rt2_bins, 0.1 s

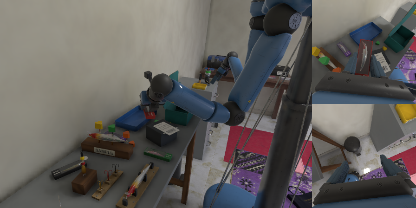R 296 -539 993, 41 -21 -89, -35 -94 6, 94. L 557 298 1060, 43 -63 -65, -84 -55 -2, 39. Base. Camera 290 1066 1402, 27 -89 -38, -95 -30 4

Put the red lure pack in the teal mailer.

0 128 128 128 128 128 128 0 122 108 123 132 130 116 153 128 128 128
